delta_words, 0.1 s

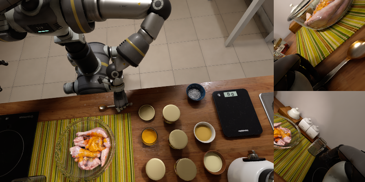R -487 425 247, 0 100 0, 8 0 -100, 81, tips 13 -10 103, 18 89 104, 3 90 105, -11 90 102, -24 88 86. L -139 752 236, 1 100 -2, -13 2 99, 7, tips 14 -25 90, 15 -54 91, 6 -36 62, -8 -34 55, -18 -33 50. Camera 750, -7 92 39, 100 7 0

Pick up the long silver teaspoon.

R right 0 L right 0 close 4t500499500i500505500m500500499r500500500l499500499
